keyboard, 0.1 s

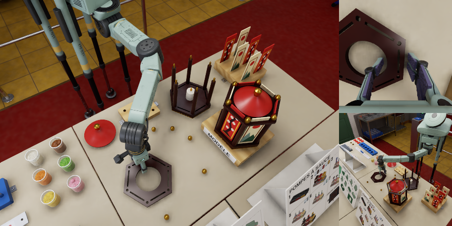R -104 883 340, 0 100 0, -51 0 86, 60. Base. Camera 902, 1 84 55, 100 -2 0

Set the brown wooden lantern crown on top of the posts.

> x40
